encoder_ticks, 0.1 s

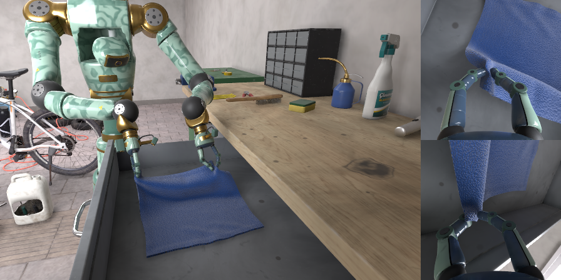R joints 39 2 -67 74 6 -68 56, 432 79 832, 55 11 -83, 81 16 56, 1, tips 0 -23 96, 0 -11 91. L joints 15 36 -25 93 14 -65 136, 431 275 830, 51 18 -84, 33 -94 -1, 2, tips 0 3 97, 0 -10 97. Torso joints 450. Camera 1056 104 1152, -91 24 -35, 25 97 0
2496,2072,1280,2893,2121,1276,2685,1,0,-23,96,0,-11,91,2213,2463,1763,3110,2210,1307,3601,2,0,3,97,0,-10,97,450

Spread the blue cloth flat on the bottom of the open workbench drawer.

2439,2063,1270,2882,2099,1266,2724,0,0,-12,93,0,-17,87,2133,2471,1767,3111,2202,1369,3605,0,0,-10,90,0,10,88,450
